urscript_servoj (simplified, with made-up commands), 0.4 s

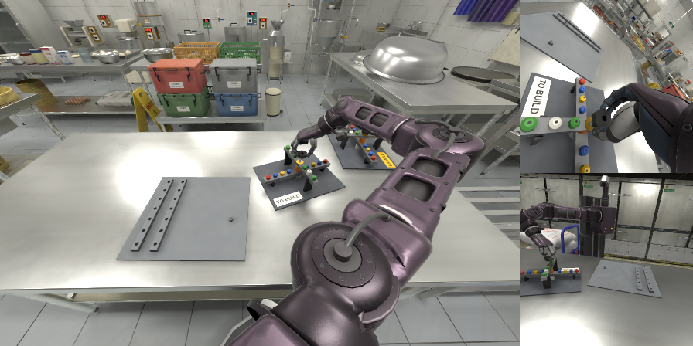R joints 79 109 -87 78 131 -63 -66, 293 -573 134, 4 2 -100, 91 40 4, 29, tips 13 18 105, 20 59 105, 6 60 105, -8 35 47, -18 35 42. Torso joints 611. Base. Head -52 44. Camera 100 -69 536, 44 -56 -70, -79 -61 0
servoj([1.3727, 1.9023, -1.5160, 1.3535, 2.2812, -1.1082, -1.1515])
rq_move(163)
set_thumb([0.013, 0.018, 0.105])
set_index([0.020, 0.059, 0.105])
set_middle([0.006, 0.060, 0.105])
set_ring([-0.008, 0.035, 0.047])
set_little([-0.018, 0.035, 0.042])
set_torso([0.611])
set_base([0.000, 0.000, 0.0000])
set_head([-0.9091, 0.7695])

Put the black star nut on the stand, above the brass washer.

servoj([1.3708, 1.8978, -1.5150, 1.3552, 2.2782, -1.1038, -1.1462])
rq_move(209)
set_thumb([0.014, 0.034, 0.101])
set_index([0.019, 0.052, 0.103])
set_middle([0.005, 0.052, 0.103])
set_ring([-0.008, 0.035, 0.048])
set_base([0.000, 0.000, -0.0002])
